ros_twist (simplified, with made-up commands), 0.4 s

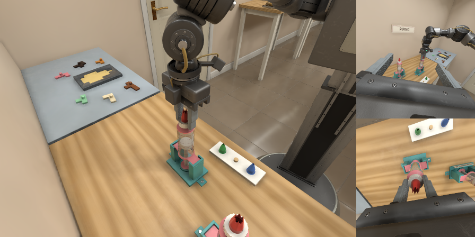R 633 -327 212, 0 -1 -100, 16 99 -1, 35. L 471 136 459, 53 -84 -7, -84 -53 -9, 110. Base. Camera 903 -94 536, -54 -52 -67, -66 75 -6

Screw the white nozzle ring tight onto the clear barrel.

right_twist: {linear: {x: 0.000, y: -0.002, z: 0.000}, angular: {x: 0.02, y: 0.01, z: -0.01}}
right_gripper: {position: 0.058}
left_twist: {linear: {x: 0.000, y: 0.000, z: 0.000}, angular: {x: 0.00, y: 0.00, z: 0.00}}
left_gripper: {position: 0.110}
cmd_vel: {linear: {x: 0.000, y: 0.000}, angular: {z: 0.000}}
